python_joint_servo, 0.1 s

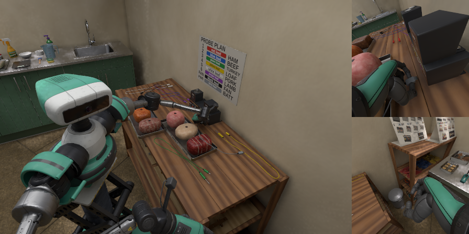R joints 107 75 -90 117 75 -54 82, 537 -213 240, 18 56 -81, 94 -35 -3, 11, tips 18 28 106, 18 66 107, 6 44 74, -10 40 66, -21 39 60. L joints 63 65 -64 69 41 -98 143, 477 621 21, 23 24 -94, 70 -71 -1, 5, tips 20 -33 107, 20 -60 109, 6 -45 62, -10 -43 56, -23 -42 51. Torso joints 266. Base. Camera 541 -567 905, -17 80 -57, 98 21 0
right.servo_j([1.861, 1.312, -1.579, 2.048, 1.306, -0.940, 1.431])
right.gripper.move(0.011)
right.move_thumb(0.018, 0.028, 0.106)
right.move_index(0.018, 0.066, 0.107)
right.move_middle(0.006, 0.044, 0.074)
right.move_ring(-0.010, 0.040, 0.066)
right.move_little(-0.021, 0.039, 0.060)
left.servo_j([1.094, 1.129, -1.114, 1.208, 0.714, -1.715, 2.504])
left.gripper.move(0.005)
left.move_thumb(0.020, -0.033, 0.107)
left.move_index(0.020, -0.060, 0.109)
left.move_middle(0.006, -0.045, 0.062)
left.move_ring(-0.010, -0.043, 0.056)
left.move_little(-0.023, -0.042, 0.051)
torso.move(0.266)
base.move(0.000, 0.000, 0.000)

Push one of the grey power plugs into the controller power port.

right.move_ring(-0.010, 0.041, 0.066)
left.servo_j([1.096, 1.128, -1.114, 1.206, 0.715, -1.716, 2.502])
left.gripper.move(0.000)
left.move_thumb(0.021, -0.045, 0.100)
left.move_index(0.020, -0.047, 0.102)
left.move_ring(-0.010, -0.043, 0.055)
left.move_little(-0.022, -0.042, 0.050)
